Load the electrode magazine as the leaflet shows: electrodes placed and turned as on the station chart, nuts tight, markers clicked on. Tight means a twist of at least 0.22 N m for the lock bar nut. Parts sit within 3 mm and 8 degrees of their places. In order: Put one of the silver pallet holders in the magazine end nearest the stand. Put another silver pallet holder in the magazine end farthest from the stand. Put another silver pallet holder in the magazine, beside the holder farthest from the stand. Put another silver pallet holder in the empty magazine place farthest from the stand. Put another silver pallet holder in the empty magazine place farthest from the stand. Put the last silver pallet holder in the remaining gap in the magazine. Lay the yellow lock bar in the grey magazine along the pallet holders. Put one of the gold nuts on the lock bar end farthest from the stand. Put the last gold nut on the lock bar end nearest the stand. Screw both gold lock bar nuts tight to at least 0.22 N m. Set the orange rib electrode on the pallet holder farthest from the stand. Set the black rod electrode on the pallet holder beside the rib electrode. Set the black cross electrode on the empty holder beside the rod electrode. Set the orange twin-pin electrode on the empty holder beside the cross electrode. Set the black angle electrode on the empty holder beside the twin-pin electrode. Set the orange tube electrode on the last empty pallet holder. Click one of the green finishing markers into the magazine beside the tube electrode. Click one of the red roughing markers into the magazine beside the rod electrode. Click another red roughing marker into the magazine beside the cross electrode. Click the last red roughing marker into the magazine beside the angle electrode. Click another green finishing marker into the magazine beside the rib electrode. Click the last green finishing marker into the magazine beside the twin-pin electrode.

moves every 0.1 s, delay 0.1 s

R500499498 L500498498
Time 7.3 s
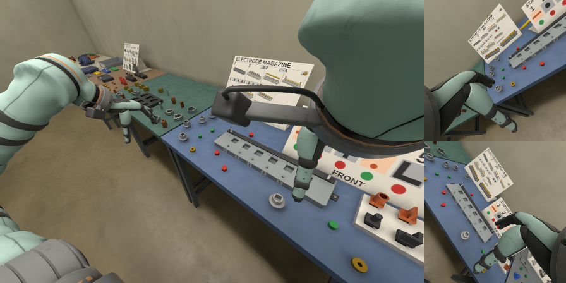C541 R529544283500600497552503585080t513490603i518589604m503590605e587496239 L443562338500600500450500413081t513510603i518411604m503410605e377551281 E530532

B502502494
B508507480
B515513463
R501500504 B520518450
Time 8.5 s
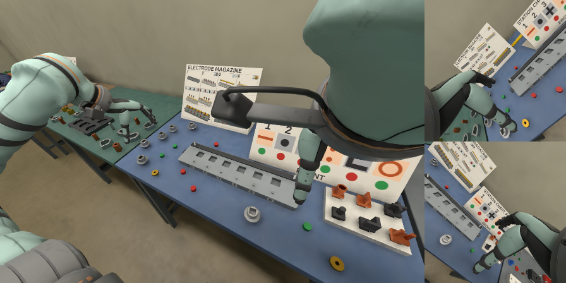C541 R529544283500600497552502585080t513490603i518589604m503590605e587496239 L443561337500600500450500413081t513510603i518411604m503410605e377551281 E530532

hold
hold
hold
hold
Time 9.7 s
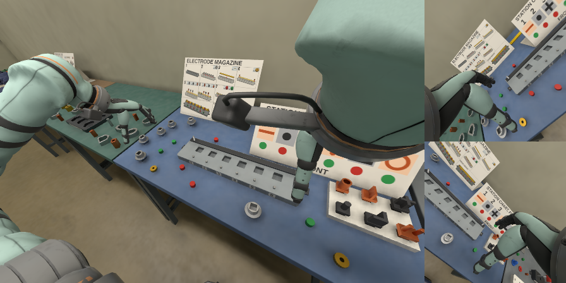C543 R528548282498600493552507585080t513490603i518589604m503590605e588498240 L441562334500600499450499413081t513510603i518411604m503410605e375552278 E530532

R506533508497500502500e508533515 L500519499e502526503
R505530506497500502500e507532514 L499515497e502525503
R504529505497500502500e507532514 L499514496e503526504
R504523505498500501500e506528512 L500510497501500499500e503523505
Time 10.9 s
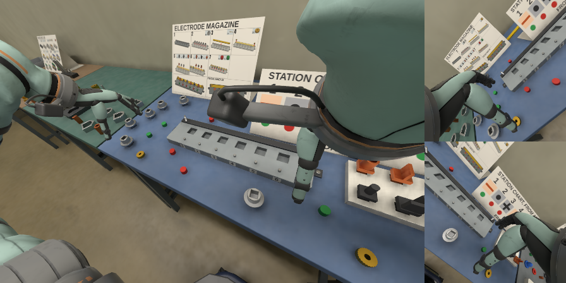C547 R526549278494599487551515585080t513490603i518589604m503590605e587500240 L435554324500600500451500413081t513510603i518411604m503410605e372550269 E530532

R497501495498502506500e503501498
R496503492496503509500e505502497
R494503491494505512500e507502496
R491503489492507515500e510503495
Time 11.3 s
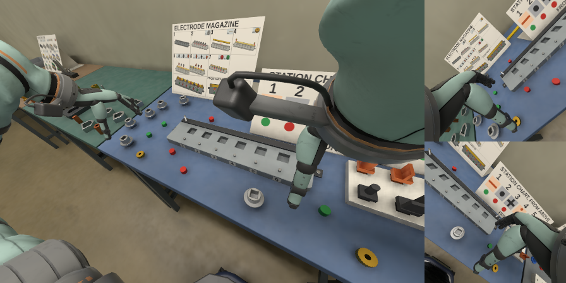C547 R523550276481596482552526581080t513490603i518589604m503590605e589500238 L435554324500600500451500413081t513510603i518411604m503410605e372550269 E530532

R488502487491509519500e511504494
R485499486489511523500e513505492
R483494485486515527500e514505490
R480489485484519530500e515505489
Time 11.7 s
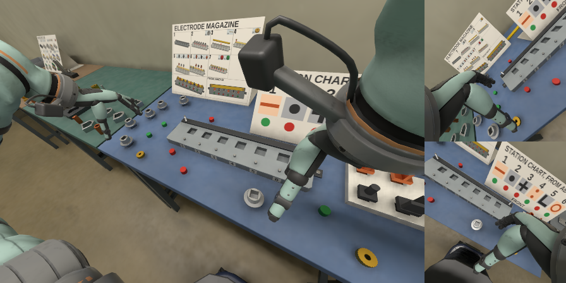C547 R515549270446580473551556565080t513490603i518589604m503590605e594501234 L435554324500600500451500413081t513510603i518411604m503410605e371550269 E530532

R478482487481522533500e516506488
R477475490478526536500e517507486
R480467496475531539500e517508484
R485458505471534541500e518508483
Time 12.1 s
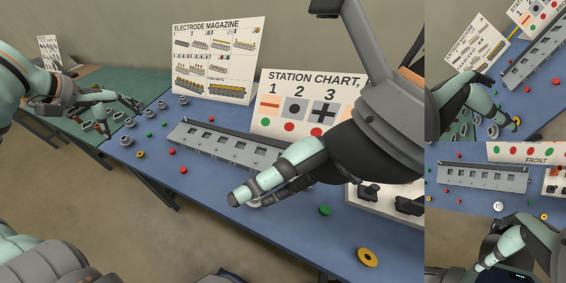C547 R504537267406532486528593523080t513490603i518589604m503590605e601503228 L435554324500600500451500413081t513510603i518411604m503410605e371550269 E530532

R493453514467537542500e518509483
R504450523464539543500e516509482
R517452532461540544500e517510480
R532458540458542545500e516511480
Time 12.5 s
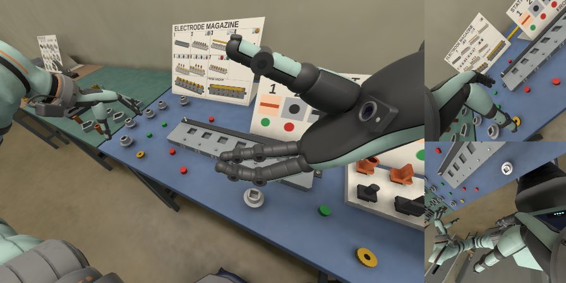C547 R503518276408481533473593477080t513490603i518589604m503590605e606505222 L435554324500600500451500413081t513510603i518411604m503410605e371550269 E530532

R546467544456542546500e515511479
R559479544456542547500e513510479
R570492541456542548500
R580504536456543549500
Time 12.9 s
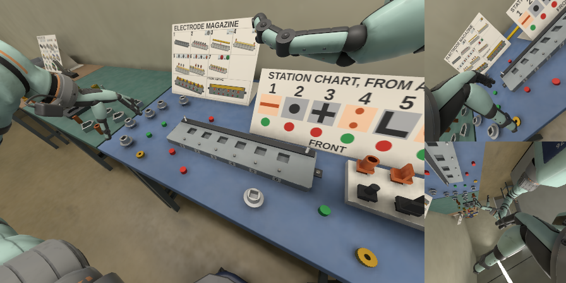C547 R527506298467480592408528473080t513490603i518589604m503590605e612508212 L435555324500600500451500413081t513510603i518411604m503410605e371551269 E530532

R586517528458544549500
R586528516460544548500
R580537501463543546500
R571542488466542542500e506509482
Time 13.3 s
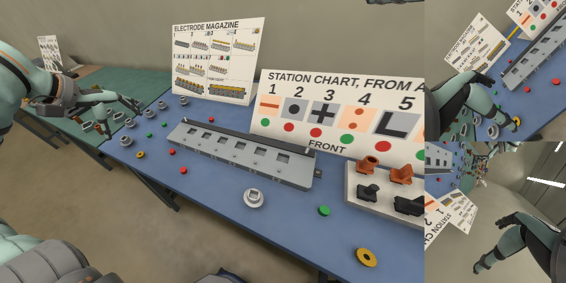C547 R565518309524541588418460541080t513490603i518589604m503590605e617513203 L435555324500600500451500413081t513510603i518411604m503410605e371550269 E530532

R559542478469539538500e505509485
R548541471471536533500e504507486
R538537467474532528500e502505487
R529532466477529524500e502505489
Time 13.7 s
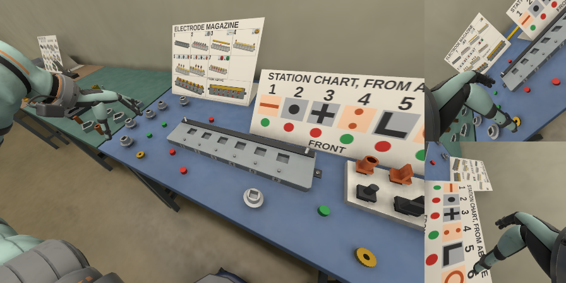C547 R590538297525587542481462590080t513490603i518589604m503590605e619517194 L435555324500600500451500413081t513510603i518411604m503410605e371550269 E530532

R521526468480525520500
R515520470483521516500
R510515474486517512500
R507510480489512508500
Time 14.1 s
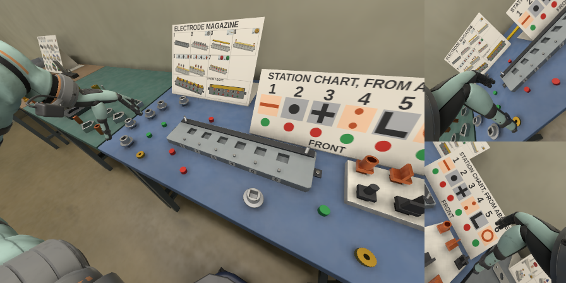C547 R597550283507599510522489597080t513490603i518589604m503590605e619518188 L435555324500600500451500413081t513510603i518411604m503410605e371550269 E530532

R505507486492508505500e502504498
R502503492496505503500
hold
hold
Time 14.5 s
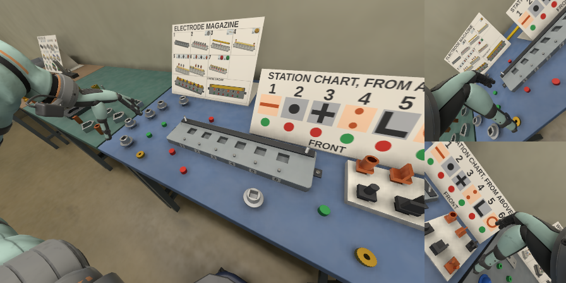C547 R599553278500600500533500594080t513490603i518589604m503590605e619519187 L435554324500600500451500413081t513510603i518411604m503410605e371550269 E530532

hold
hold
R500498498
hold
R500497498
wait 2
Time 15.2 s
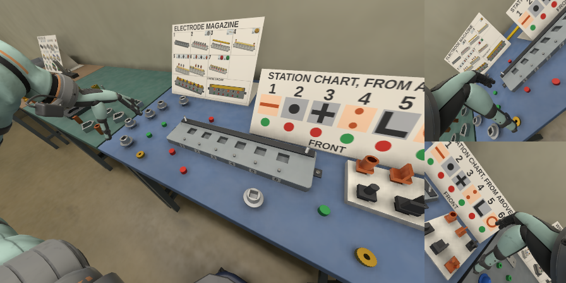C547 R599552278500600500533500594080t513490603i518589604m503590605e619519187 L435555324500600500451500413081t513510603i518411604m503410605e371550269 E530532

R498500499500498500500m500499500
R487502500500491500500t500506501i500494501m500494500
R473505501500483500500t500511501i500489501m500488500
R458510503500474500500t500512501i500488501m500488500
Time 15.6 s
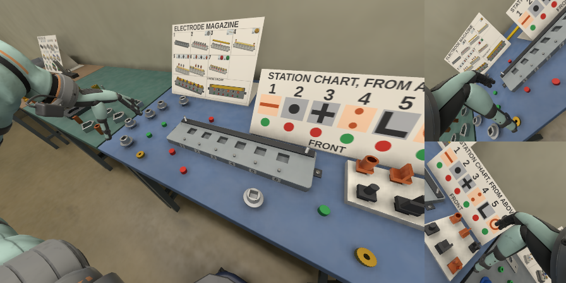C547 R593554278500600500520500598075t513495604i518582605m503583605e620519188 L435554324500600500451500413081t513510603i518411604m503410605e371550269 E530532

R447512504500467501500t500512500i500489500m500488500
R442514504500463501500t500511500i500489500m500488500
R440515504500462501500t500504500i500498500m500498500
R440515504500462501500t501515499i500491499m500495499
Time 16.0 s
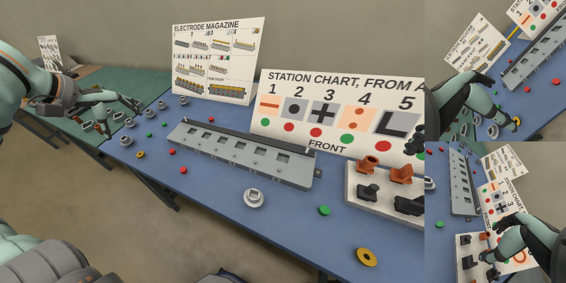C547 R569561280501600500467501594049t513508605i518570606m503570605e620522199 L435554324500600500451500413081t513510603i518411604m503410605e371550269 E530532

R440515504500462501500t500503500i500497500m500497500e495510546
R440515504500462501500t500509499i500493499m500495499
R440516504501462501500t499497500i500501500m500499500
R441518504501463501500
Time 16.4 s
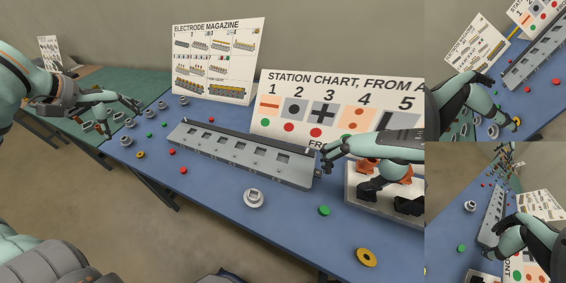C547 R546567282501600499426501567037t513516604i518565605m503567605e618525215 L435555324500600500451500413081t513510603i518411604m503410605e371550269 E530532

R441518504500463501500
R443519504500464501500t500498500
R448520503501467501500
R462518501501476501500
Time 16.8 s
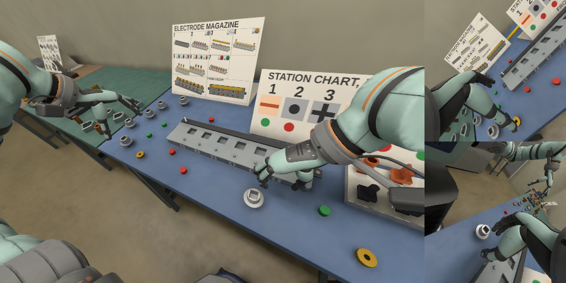C547 R518577285500600499401500512042t512512604i518567605m503567605e602538245 L435555324500600500451500413081t513510603i518411604m503410605e371550269 E530532

R476515500501485500500
R489508499501493500500
hold
R500499498500500501500
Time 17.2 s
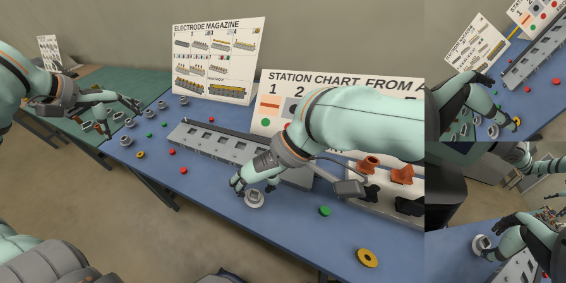C547 R512581285500600500400500498043t512512604i518567605m503567605e597542251 L435555324500600500451500413081t513510603i518411604m503410605e372550269 E530532

hold
R500500499
R499505500
R499510499t500503500i500497500m500498500
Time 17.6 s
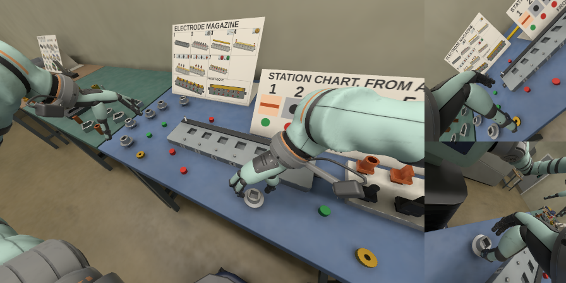C547 R511583285500600500400500498043t512512604i518567605m503567605e597543251 L435555324500600500451500413081t513510603i518411604m503410605e371550269 E530532

R500512498t500505500i500495500m500496500
R500512499t500505500i500495500m500496500
R500508499t500504500i500495500m500496500
R500504499t500504500i500495500m500496500
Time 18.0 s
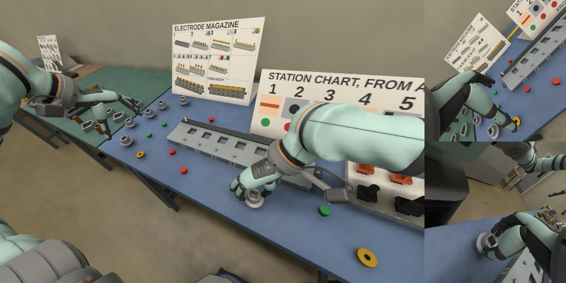C547 R511588285500600500400500498033t513516604i518561605m503563605e596547251 L435555324500600500451500413081t513510603i518411604m503410605e371550269 E530532

Rt500504500i500495500m500496500
Rt500499500i500495500m500496500
R501499498i500497500m500496500
Ri500501500m500496501
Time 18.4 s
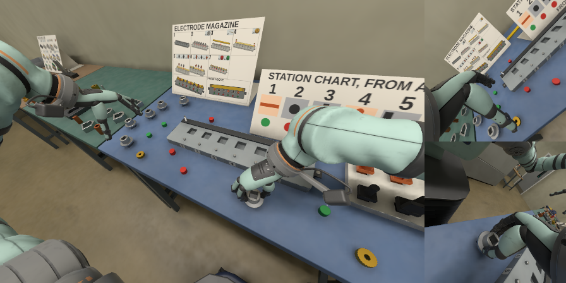C547 R511589285500600500400500498028t512516605i518557606m504558605e597547251 L435555324500600500451500413081t513510603i518411604m503410605e371550269 E530532

Ri500501500m500496501
Rm500495500
R500499499t501506499i500495499m500498499
Rt501516497i500489497m500497498
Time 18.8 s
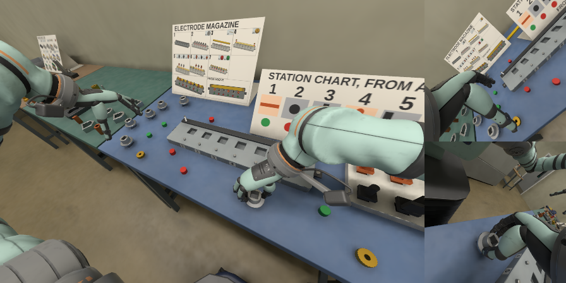C547 R511589285500600500400500498027t513516604i518557605m503555606e597547251 L435555324500600500451500413081t513510603i518411604m503410605e371550269 E530532

R501497500t502525493i499485495m500494497
R505485503502500500500t502522494i499488496
R511474508504501501500t501517496i499489497m500495498
R524471520507504503500t501515496i500490497
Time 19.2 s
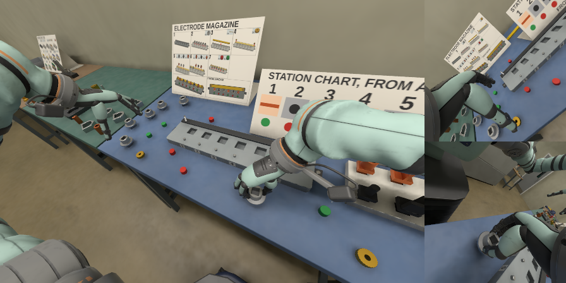C547 R512585287500600502400500499024t513519604i518555605m503555605e597546250 L435555324500600500451500413081t513510603i518411604m503410605e371550269 E530532

R537476533511506505500t501518495i500488496m501494497e518498484
R543487538513507505500t501521494i499487495m501493497
R542497536513507504500t502523493i499485495
R531505527510505503500
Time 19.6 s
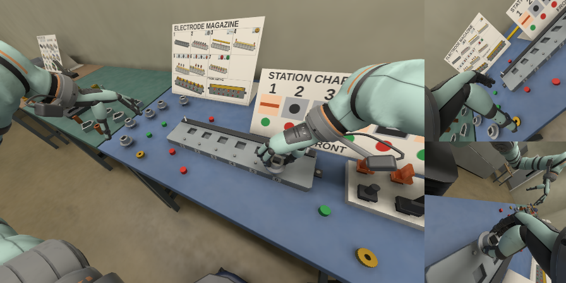C547 R530578304493598520401491508023t512519604i518555605m504555605e605547243 L435554324500600500451500413081t513510603i518411604m503410605e371550269 E530532

R519510517507503501500
R509507507
hold
hold
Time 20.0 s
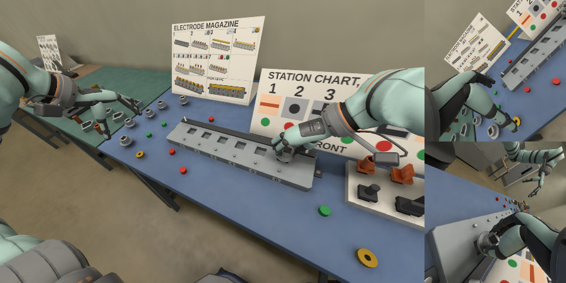C547 R535581309493596526401490510023t512519604i518555605m504555605e606551241 L435554324500600500451500413081t513510603i518411604m503410605e371550269 E530532

hold
hold
R502500499500501501500
R503502499
R502501498501501500500
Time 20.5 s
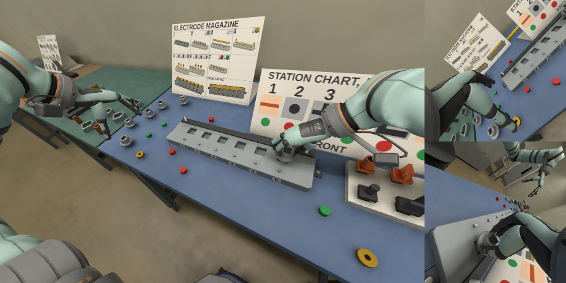C547 R536581309493596526401489511023t512519604i518555605m504555605e607551241 L435554324500600500451500413081t513510603i518411604m503410605e371550269 E530532

R501500496
R501499495500500500500
R501499496499500500500
R501500498497500499500
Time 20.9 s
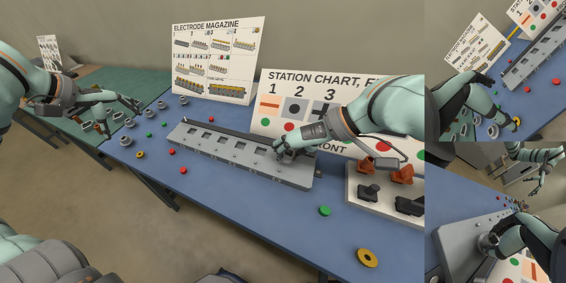C547 R536582308493596526401489511023t512519604i518555605m504555605e608552240 L435554324500600500451500413081t513510603i518411604m503410605e371550269 E530532

R500501500495500499500
R500502502493500498500
R500502503491500497500
R499502503490500497500
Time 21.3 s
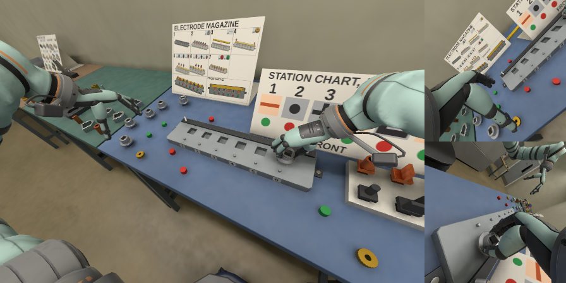C547 R536583309494598520401492512023t512519604i518555605m504555605e606551242 L435554324500600500451500413081t513510603i518411604m503410605e371550269 E530532

R499502503490500497500
R499502503491500497500
R499503502493500497500
R500501501495500498500
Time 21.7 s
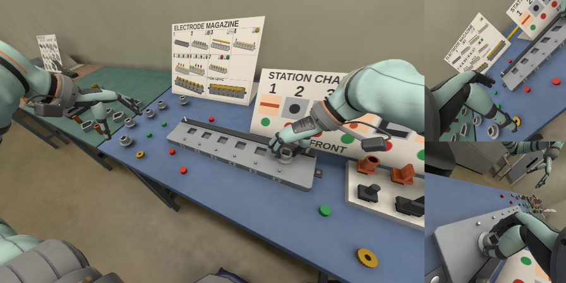C547 R536586310499600503401498513023t512519604i519555605m504555605e599548248 L435554324500600500451500413081t513510603i518411604m503410605e371550269 E530532

hold
hold
hold
L501498499
L504499500500501499500
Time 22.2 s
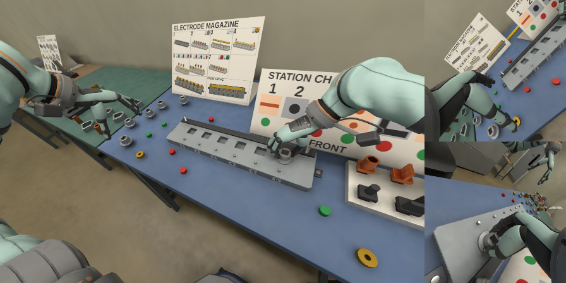C547 R535586311500600500401500513023t512519604i519555605m504555605e598547249 L435554324500600500451500413081t513510603i518411604m503410605e371550269 E530532

L508501501499502498500
Rt504522493m500493498 L512503502498503498500e505504513
L516504504498504497500e507507517
L520505505498506496500e508506519
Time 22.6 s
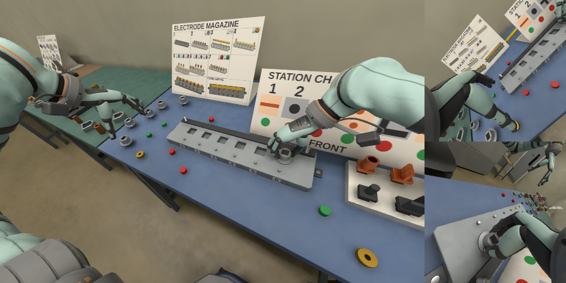C547 R535586311500600500401500513023t512519604i519555605m503555605e598547249 L439556325503600498448499414081t513510603i518411604m503410605e373551273 E530532

Re498501501 L524506506498507496500e510506521
L527505506497507496500e513504523
R500499498 L530505506497507497500e514502525
L533505506498508497500e517501527
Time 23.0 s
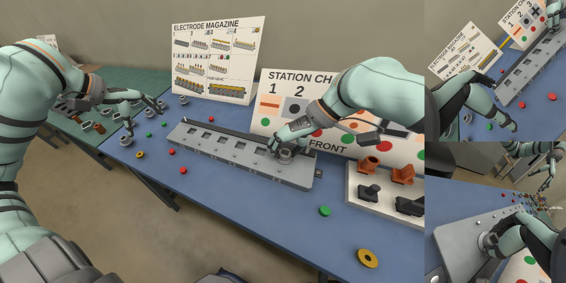C547 R536587311500600500401500513023t513519604i519555605m503555605e599548249 L450560329508599492440498420081t513510603i518411604m503410605e379554283 E530532

L535504506498508498500e517501527
L535502506499508498500e519496526
L534501505499508499500e520491525
L532500505500507500500e521489524
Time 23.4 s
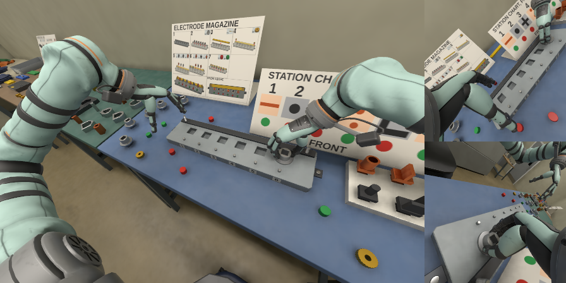C547 R535586310500600500401500513023t513519604i519555605m503555605e598548249 L465562331508599488430497428081t513510603i518411604m503410605e386550294 E530532

L530499506501505501500e521486522
L526497507502504502500e520483519
L522496508502503502500e517482515
L517494510503501502500e514481512
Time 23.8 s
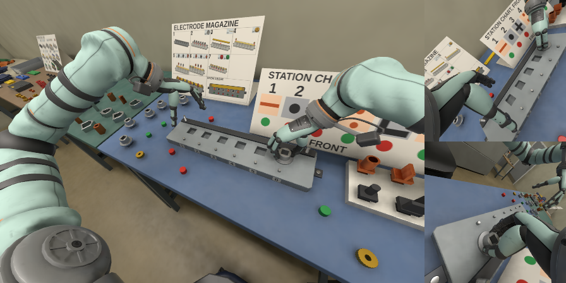C547 R535586310500600500401500513023t513519604i519555605m503555605e598547249 L476561334504599488425495434081t513510603i518411604m503410605e392544300 E530532

Re498501502 L512493511503499502500e512480508
L508492512503498502500e509480504
L504491513504497502500e507481502
L500491513504496501500e506482500
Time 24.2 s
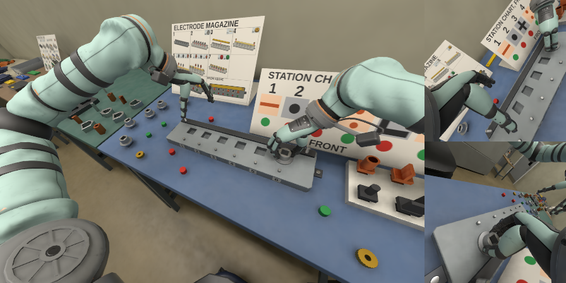C547 R535586310500600500401500513023t513519604i518555605m503555605e598547249 L482559341499600492426494433081t513510603i518411604m503410605e398532304 E530532

L497490513504496500500e503482497
L494491512504496500500e502486497
L492491512503495500500e501489497
L492492510502495500500e501490497
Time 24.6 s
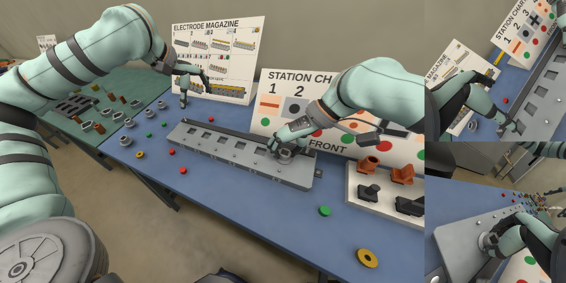C547 R535586310500600500401500513023t513519604i518555605m503555605e598548249 L480556347499600497431497428081t513510603i518411604m503410605e398526302 E530532

L492492509502496500500e500493497
L493493507502496500500e500495498
L494495505502497499500e500496498
Rt502522493i498484494 L495495504501498499500e500497499
